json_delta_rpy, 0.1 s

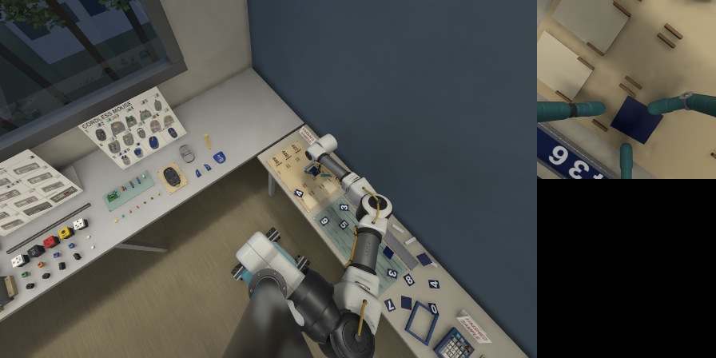R 557 170 5, 0 -7 -100, 5 100 -7, 55, tips 0 -34 178, 30 17 178, -30 17 179. Base. Camera 21 37 1145, 26 25 -93, 69 -72 0

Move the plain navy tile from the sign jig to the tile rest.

{"arm": {"position": {"x": -0.9, "y": 0.1, "z": -3.7}, "grip": 0.31}}
